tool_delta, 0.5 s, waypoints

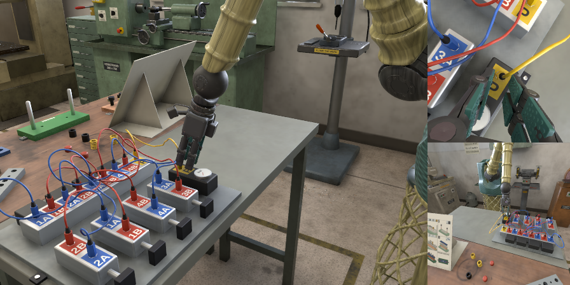R -77 458 888, -29 95 9, 27 -1 96, 25. Camera 548, 0 42 91, 100 1 0

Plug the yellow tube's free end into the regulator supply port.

R500501466500500500496
